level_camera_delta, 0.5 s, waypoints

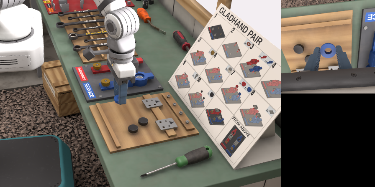R -19 700 994, 1 100 0, -33 1 94, 34. Base. Camera 775, 3 57 82, 100 -5 0

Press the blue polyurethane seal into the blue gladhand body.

R543489632500500500482 B500500500
